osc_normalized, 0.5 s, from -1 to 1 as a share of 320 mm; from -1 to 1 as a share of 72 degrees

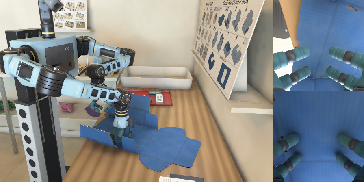R 492 -56 6, 0 0 -100, 2 100 0, 58, tips 18 -37 119, 19 37 119, -19 37 119, -19 -37 119. L 340 28 81, 14 4 -99, 97 21 14, 25, tips 19 22 108, 19 -19 108, -19 -20 108, -19 20 108. Base. Camera 931 -855 592, -39 85 -35, 91 42 1

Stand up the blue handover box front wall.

[0.000, -0.001, 0.000, 0.000, 0.000, 0.000, -0.13, 0.003, 0.001, -0.003, 0.000, -0.003, -0.002, 0.000, 0.000, 0.000, 0.000, 0.003, -0.001, -0.082, -0.219, -0.214, 0.006, -0.239, -0.095, 0.39, 0.000, 0.012, 0.006, 0.000, -0.014, 0.006, 0.000, -0.014, 0.007, 0.000, 0.014, 0.007, 0.000, 0.000, 0.000]
